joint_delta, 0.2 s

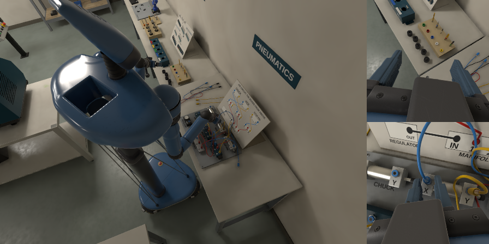R joints 0 -10 110 -5 -66 8, 500 -235 872, 56 -8 -82, -14 -99 0, 26. L joints 20 5 140 0 -95 0, 504 371 1138, 72 26 -64, 34 -94 0, 94. Torso joints 736. Base. Camera -265 -687 2134, 39 43 -82, 63 -77 -10

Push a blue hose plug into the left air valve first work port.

R498484561495459516500 L501499501501500500500 B500500500
